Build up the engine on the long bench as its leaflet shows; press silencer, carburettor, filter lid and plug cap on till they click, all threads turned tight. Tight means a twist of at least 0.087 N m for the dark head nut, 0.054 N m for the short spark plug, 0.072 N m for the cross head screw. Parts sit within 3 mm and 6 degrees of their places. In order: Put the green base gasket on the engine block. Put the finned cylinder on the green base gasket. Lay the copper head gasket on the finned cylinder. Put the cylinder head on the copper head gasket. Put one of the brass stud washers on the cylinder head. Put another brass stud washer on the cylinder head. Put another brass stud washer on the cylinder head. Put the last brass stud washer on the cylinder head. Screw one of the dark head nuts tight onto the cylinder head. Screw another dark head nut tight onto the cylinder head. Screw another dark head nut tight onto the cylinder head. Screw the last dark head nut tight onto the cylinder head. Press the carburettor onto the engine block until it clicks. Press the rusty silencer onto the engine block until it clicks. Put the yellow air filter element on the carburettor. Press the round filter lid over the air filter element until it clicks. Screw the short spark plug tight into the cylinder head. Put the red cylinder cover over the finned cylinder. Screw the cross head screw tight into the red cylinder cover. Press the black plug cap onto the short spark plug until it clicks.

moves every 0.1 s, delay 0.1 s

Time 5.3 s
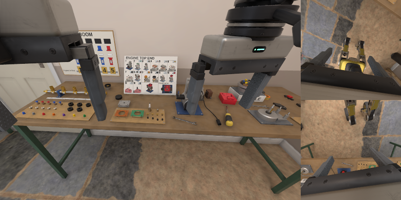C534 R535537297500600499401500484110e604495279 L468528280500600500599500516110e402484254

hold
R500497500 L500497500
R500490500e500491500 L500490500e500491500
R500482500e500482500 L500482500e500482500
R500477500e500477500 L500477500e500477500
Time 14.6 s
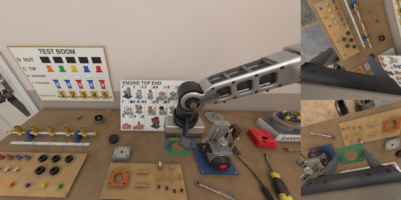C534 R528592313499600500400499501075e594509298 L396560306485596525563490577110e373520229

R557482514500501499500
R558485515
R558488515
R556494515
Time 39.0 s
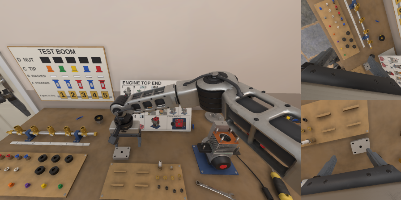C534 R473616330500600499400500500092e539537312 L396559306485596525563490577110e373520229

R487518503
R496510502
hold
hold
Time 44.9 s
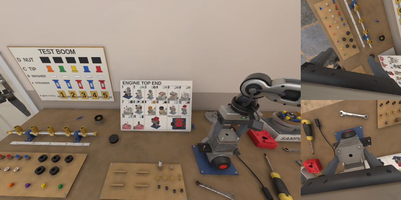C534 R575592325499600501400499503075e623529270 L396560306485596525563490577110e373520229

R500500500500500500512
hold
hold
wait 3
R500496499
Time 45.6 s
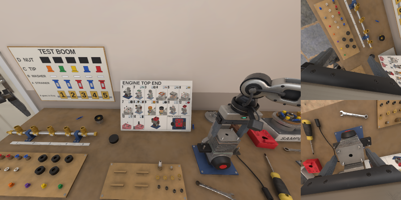C534 R575592325499600501400499503087e623529270 L396560306485596525563490577110e373520229

R499490499
R494484498
R486480496500501500500e497489504
R470481491500506500500
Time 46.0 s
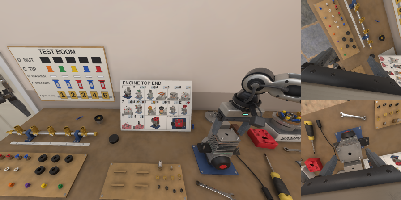C534 R573587324499600501400499503087e623528270 L396560306485596525563490577110e373520229

R455485486500511500500
R446493482500516500500
R444500482499520500500
R444507482499523501500e468482536
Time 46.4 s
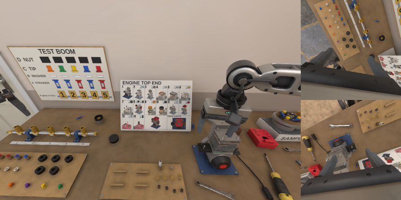C534 R554581318500600502402500522087e617521278 L396559306485596525563490577110e373520229

R444512482500524501460e464483536
R446519483500526501460e458490537
R448525483499526501460e454497536
R452532485499526501476e453503533
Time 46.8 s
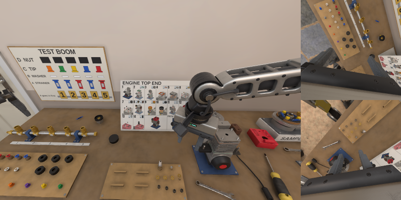C534 R530588310501600501417500556047e601515295 L396560306485596525563490577110e373520229

R456539487500525501500
R463545489500523501500
R471550492500520502500
R480551495500515502500
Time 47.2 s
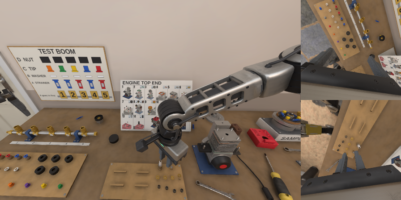C534 R513605304501600500441501581023e580519308 L396559306485596525563490577110e373520229

R488548497500510501500
R494536499500505500500e485521505
R498522500 Le500499499
R500509500
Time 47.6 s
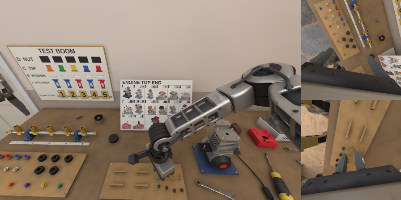C534 R508622303501600500452501588023e570530312 L396558306485596525563490577110e373519229

R500503500
hold
hold
R500503501
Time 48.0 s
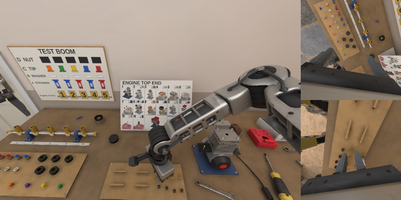C534 R508624303500600500452500588023e569532312 L396559306485596525563490577110e373520229

R501507501
R501512501500501501500
R501515502
R501512501
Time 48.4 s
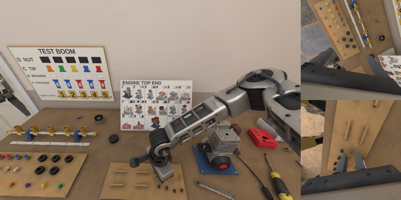C534 R508628304500600500453500588023e569534313 L396559306485596525563490577110e373520229

R500507500
hold
hold
R500500500501500500484
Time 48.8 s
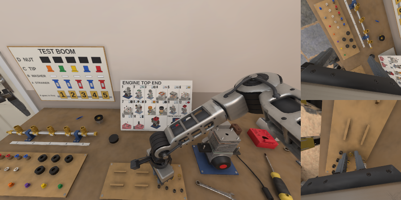C534 R508631304500600500453500588023e568536313 L396559306485596525563490577110e373520229

hold
hold
hold
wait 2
R500495500
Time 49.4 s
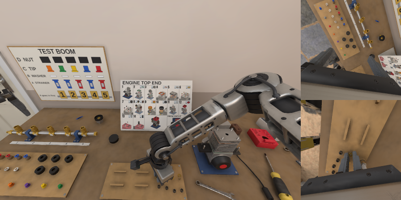C534 R508631304500600501453499588012e568536313 L396559306485596525563490577110e373520229

R501488501
R508477502500504500500
R518468504499511500500
R529463507499525500500
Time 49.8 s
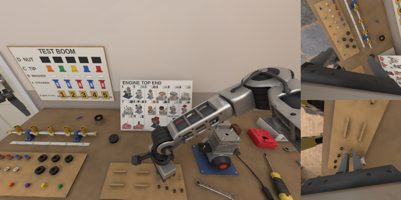C534 R511623304499600501457499590012e571533312 L396559306485596525563490577110e373520229

R536461509500539500500
R539463510500547500500e545479477
R539466510499550500500e544482473
R539470510499551500500e540487471
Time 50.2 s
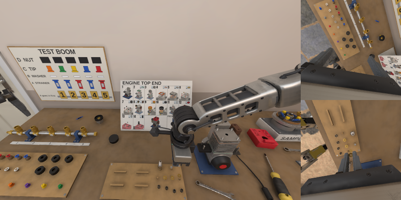C534 R526608308499600501515499599012e590524304 L396560306485596525563490577110e373520229

R538472510499551499500
R539472510499551499500
R541472511500551499500
R545472512500550499500
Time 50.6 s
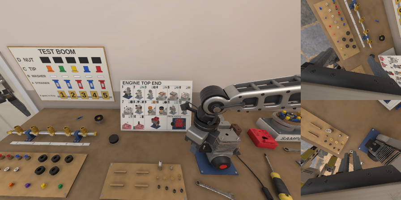C534 R543595313499600500579501561012e607520291 L396560306485596525563490577110e373520229

R547473512500547500500e526502464
R544478511500536500500e521504468
R539485510500523499500e515509476
R527496508499512499500
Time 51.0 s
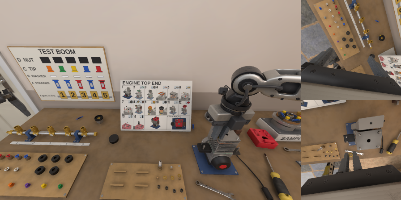C534 R562584317499600500600501504012e619521275 L396560306485596525563490577110e373520229

R515503505
R506504502500500499500
hold
hold
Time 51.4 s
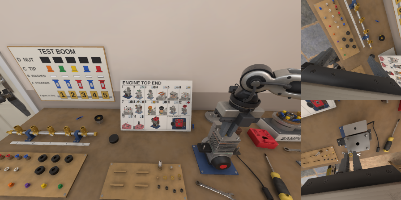C534 R568584319500600500600500497012e622524271 L396559306485596525563490577110e373520229

hold
hold
R500504501
R500509501
R500510501
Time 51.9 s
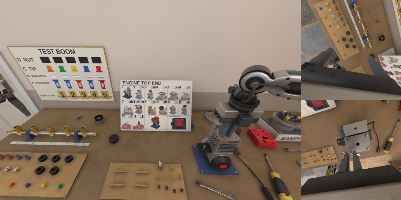C534 R568585319500600500600500497012e622524271 L396559306485596525563490577110e373520229

R500508501
R500507500
R500506500
R500506501
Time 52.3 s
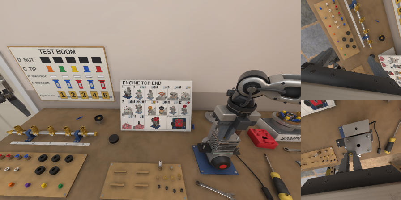C534 R568589319500600500600500497012e622525272 L396559306485596525563490577110e373520229

hold
hold
hold
R500500501500500500510
hold
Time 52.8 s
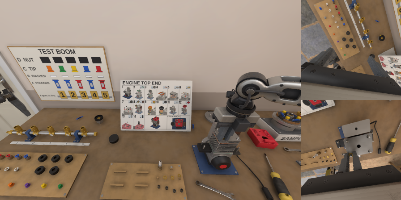C534 R568590319500600500600500497012e621525272 L396559306485596525563490577110e373520229

R500500500
hold
hold
hold
R500495500
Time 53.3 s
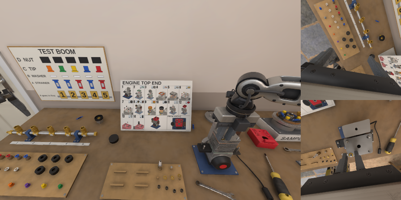C534 R568590319500600500600500497022e621525272 L396559306485596525563490577110e373520229

R499490500
R495487498
R488489496500499500500
R473500492500492500500
